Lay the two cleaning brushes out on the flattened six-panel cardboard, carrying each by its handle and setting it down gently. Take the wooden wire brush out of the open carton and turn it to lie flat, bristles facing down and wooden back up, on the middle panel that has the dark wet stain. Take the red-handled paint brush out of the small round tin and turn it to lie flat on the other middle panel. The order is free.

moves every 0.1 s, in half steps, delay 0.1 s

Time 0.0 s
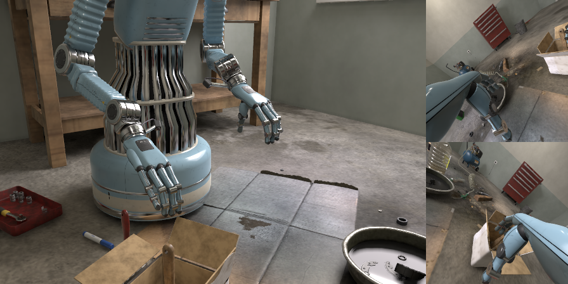C518 R468599446500600500560500420108t516523626i525655627m507655627r489656622l472656603e394526524 L531576512500600500440500580108t516477626i525345627m506345627r489344622l472344603e498522617

hold
R500498500 L500498500
R500496500e496508500 Le502508502
Re492516501 L500498500e502518502
Re490522501 Le502524502
Re490524501 Le502524502
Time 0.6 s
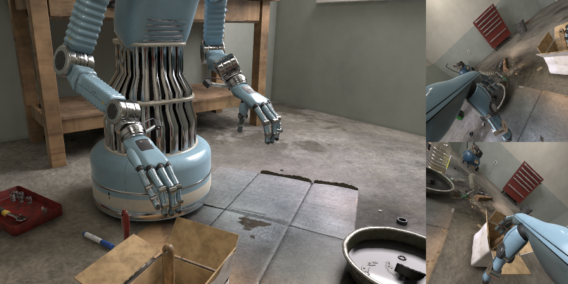C518 R468599446500600500560500420108t516523626i525655627m507655627r489656622l472656603e393527524 L531576512500600500440500580108t516477626i525345627m506345627r489344622l472344603e498524617

Re490524501 Le502524502
R500500500e492520499 L500500500e502522502
R500502500e494516499 L500502500e502516502
Re496508498 Le502508500
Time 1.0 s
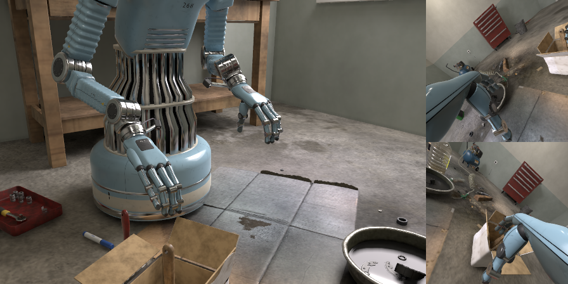C518 R468599446500600500560500420108t516523626i525655627m507655627r489656622l472656603e391532524 L531576512500600500440500580108t516477626i525345627m506345627r489344622l472344603e498530617

hold
hold
hold
hold
R498500500500498500500t500501500i500499500m500499500r500499500l500499501 L500500500498500502500t500499500i500501500m500501500r500501500l500501500
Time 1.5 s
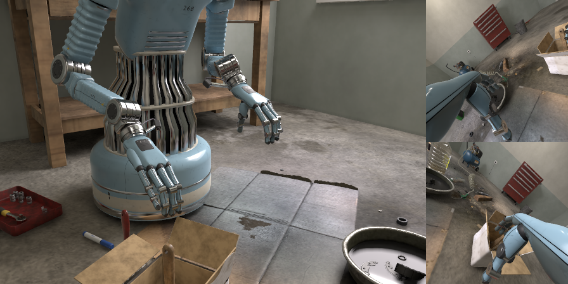C518 R468599446500600500560500420108t516523626i525655627m507655627r489656622l472656603e391533524 L531576512500600500440500580108t516477626i525345627m506345627r489344622l472344603e499531617

R492498503500486498500t500508502i500488500m500488500r500488500l501493503 L500504500491500511500t500492502i500512500m500512500r500512500l500507503
R484498505500474498500t500510502l500491503 L498510502484498521500t500490502l500510503
R480498506500468498500t500511500i500488500m500488500r500488500l500490501 L498512502478498526500t500489500i500512500m500512500r500512500l500514502
R480496506500466498500t500511500i500488500m500488500r500488500l500489500 L498512502474498528500t500489499i500512500m500512500r500512500l500512500
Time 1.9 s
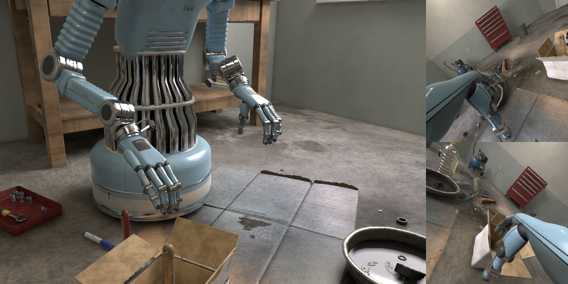C518 R466598446501600500568499427101t516529628i525645627m507646627r489646622l473649607e384529518 L530578511492599494440500580100t516471628i525355627m506354627r489354622l472351606e501529620

R478496506500466498500t500511499i500488500m500488500r500488500l500489500 L498514502476496530500t500489499i500512500m500512500r500512500l500511499
R478498506500464496500t500507500i500488500m500488500r500488500l500489500 L496514500476496528500i500512500m500512500r500512500
R480498506502464496500i500488500m500488500r500489500l500489499 L496514500476498528500t500493499i500505500m500505500r500505500l500504500
R478498506502466498500t500504499i500495500m500495500r500495500l500496499 L496514500476498528500t500495500i500504500m500504500r500504500l500503500
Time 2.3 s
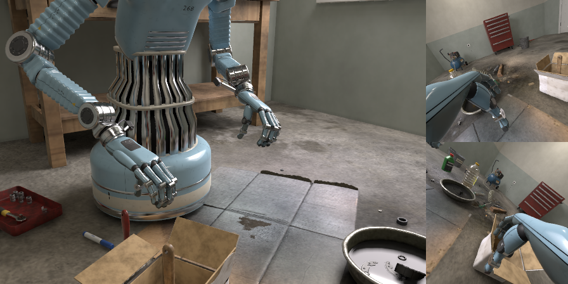C518 R462598448503600499585497447075t516540629i525631627m507632627r489632622l473635607e372516499 L529580511471592475438502579073t516458628i525369627m506368627r489368622l472366606e506526625

R478500506502466498500t500509500i500495500m500495500r500495500l500496500 L498514500474498528500t500495500m500502500
R478500504500464498500t500512500i500498500 L496516500476498528500t500495500
R476500502500466498500t500501500i500499500m500499500 L496516500476496530500t500499500
R476500504502466498500t500502500i500496500m500498500l500499500 L496516500476496530500t500497500i500503500m500502500
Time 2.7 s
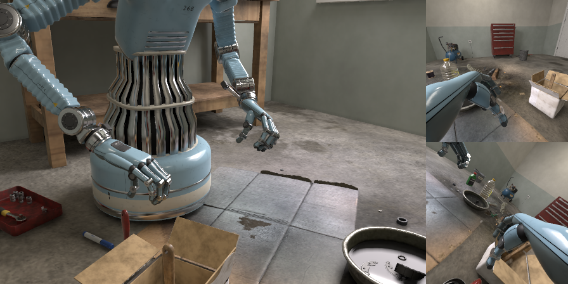C518 R458598449505600500596496471059t516549628i525624627m506624627r489625622l473628606e372500477 L527583510452578459437502577063t516452628i525372627m506372627r489372622l472369606e514523627

R476500504502464498500t500504500i500499500m500499500 L496518500476498528500t500499500i500501500m500501500
R476502504500464498500t500507500i500497500m500498500 L496516498476498528500t500496500i500502500m500501500
R478504506500466498500t500512500i499494500m500497500 L496516500476498528500t500499500i500499500m500499500
R480504506502466500500t500501500i500502500m500501500 L496518500478498528500
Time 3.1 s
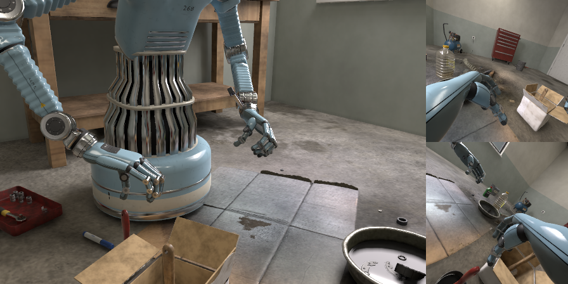C518 R453598450507600500600493498053t516553628i525622627m506623627r489624622l473627606e379491463 L526586509438556445434502576060t516450628i525374627m506373627r489372622l472369606e523523625

R480504506502464500500t500499500 L494518499478498528500
R478506506500464498500m500502500 L492518499476498528500
R478506506500466498500 L494516499478498526500
R480506506500466500500 L496512496484500521500
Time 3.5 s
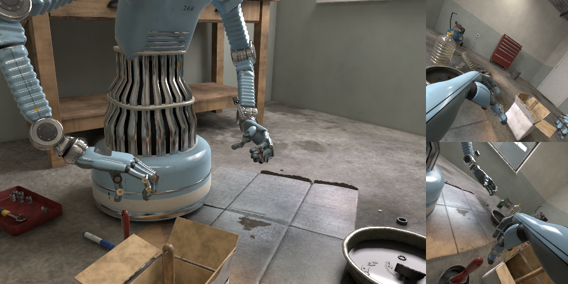C518 R448599451508600502597492524051t516555628i525623627m506623627r489624622l473627606e385491458 L524588509430530436433501574060t516449628i525373627m506373627r489372622l472369606e530526618

R482506505500468500500 L496508498491500513500
R484504503500474500500 L496504500497500506500
R492502503500484500500
L500500500
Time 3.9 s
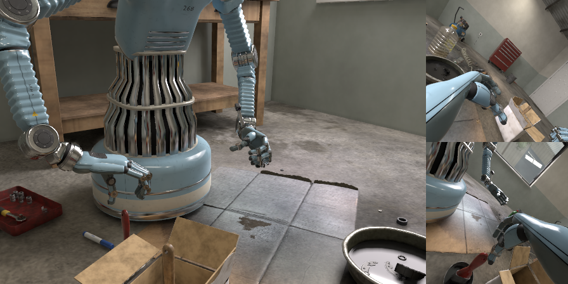C518 R444600452508600504588491546052t516555628i525623627m506623627r489624622l473627606e390493455 L523590508427517433432500574060t516449628i525373627m506373627r489372622l472369606e530529613

R498500502
hold
R500500500
hold
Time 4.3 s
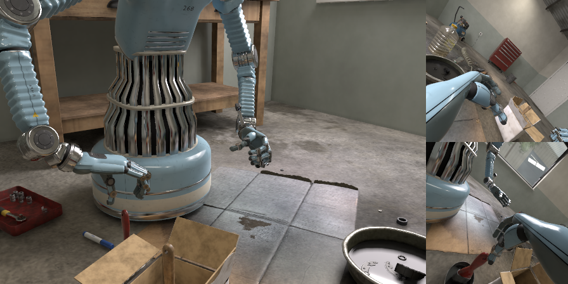C518 R444600453508600504587491548052t516555628i525623627m506623627r489624622l473627606e390493455 L523590508427517434433500574060t516449628i525373627m506373627r489372622l472369606e531529613

R500504500500498500500t500504499i500495500m500495500r500495500l500496500
R500520498500488502500
R500540496498480502500t500504499i500495500m500495500r500495500l500495500
R500548498498482502500t500505499i500495500m500495500r500495500l500495500
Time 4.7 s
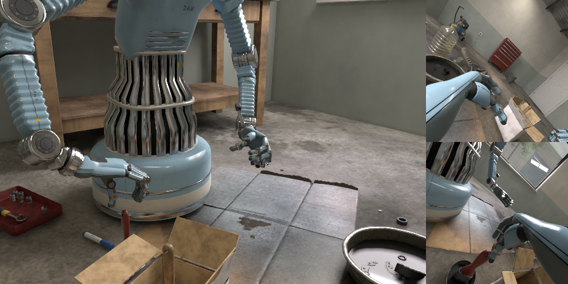C518 R443604452507600505584492554043t516559627i525619627m506619627r489620622l473623606e393495454 L523590508427517434433500574060t516449628i525373627m506373627r489372622l472369606e531529613

R498550498498488504500t500505499i500495500m500495500r500495500l500495500
R500548498498494502500t500505499i500495500m500495500r500495500l500495500
R502540500t500505500i500495500m500495500r500495500l500495500
R500522502t500505501i500495500m500495500r500495500l500495500
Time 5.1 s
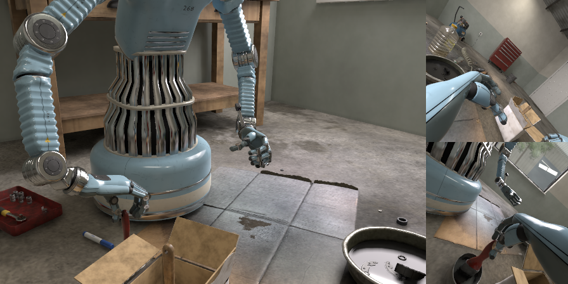C518 R443615452506600505579493560031t517566626i525613627m506613627r489614622l473617606e402507456 L523590508427517434433500574060t516449628i525373627m506373627r489372622l472369606e531529613

R500506500t500505500i500495500m500495500r500495500l500495500
Rt500505500i500495500m500495500r500495500l500495500
Ri500495500m500495500r500495500l500495500
Ri500495500m500495500r500495500l500495500
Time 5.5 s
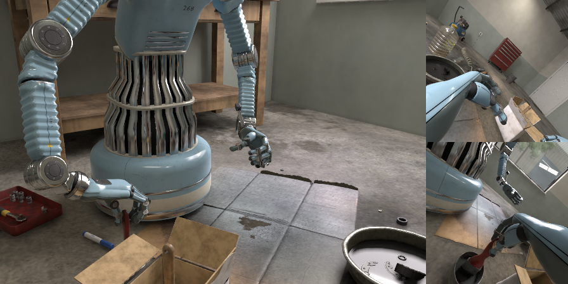C518 R443616452505600504580493560019t517572627i525607627m506607627r489608622l472611606e404510458 L523590508427517434433500574060t516449628i525373627m506373627r489372622l472369606e531529613

Ri500495500m500495500r500495500l500495500
Ri500495500m500495500r500495500l500495500
Rt499500499i500495500m500499500r500495500l500495500
Rt500506498i500499499r500495500l500495500
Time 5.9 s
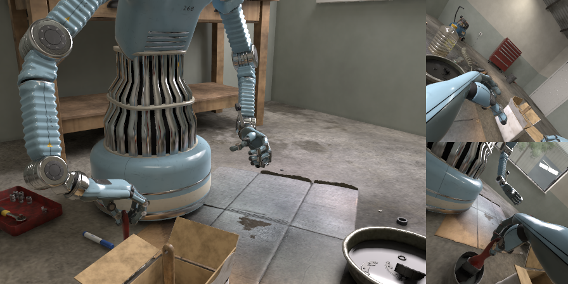C518 R443616452505600504580493560012t517573627i525602628m506602628r489602623l472605606e404510458 L523590508427517434433500574060t516449628i525373627m506373627r489372622l472369606e531529613

Rt500512496i499497499m500499499
Rt502517495i499494498m500496499
Rt502516495i499491498m500494498
R500496500i499490497m500493498
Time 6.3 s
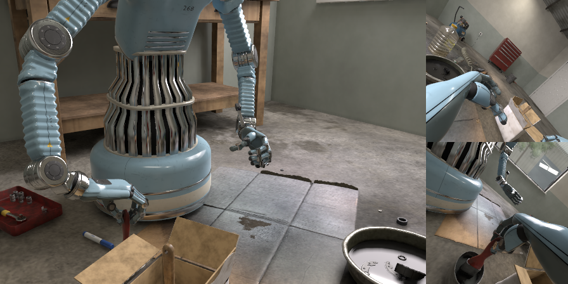C518 R443616452505600504580493560009t516578626i525602627m507604628r489598622l472601606e404510458 L523590508427517434433500574060t516449628i525373627m506373627r489372622l472369606e531529613

R500474500
R500448500
R500422500m499492497
R502408502
